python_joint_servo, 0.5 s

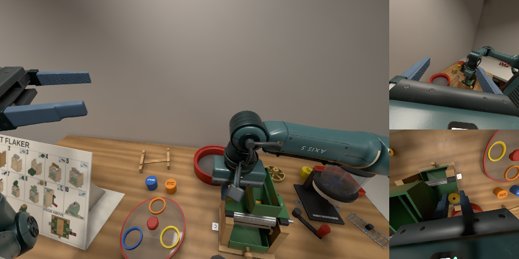R joints 86 27 -83 117 -91 96 -92, 358 -52 1070, 0 1 -100, -3 100 1, 26. L joints 32 37 36 137 -74 87 -4, 328 233 1353, 55 -83 -7, -83 -54 -12, 110. Torso joints 488. Base. Camera 117 12 1435, 82 11 -56, 14 -99 0
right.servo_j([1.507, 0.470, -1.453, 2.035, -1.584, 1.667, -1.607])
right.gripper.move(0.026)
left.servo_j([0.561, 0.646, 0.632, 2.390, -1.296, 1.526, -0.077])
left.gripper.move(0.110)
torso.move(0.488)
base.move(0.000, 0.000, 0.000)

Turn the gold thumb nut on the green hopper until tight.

right.servo_j([1.518, 0.473, -1.460, 2.033, -1.577, 1.661, -0.549])
right.gripper.move(0.013)
left.servo_j([0.563, 0.648, 0.629, 2.390, -1.297, 1.525, -0.075])
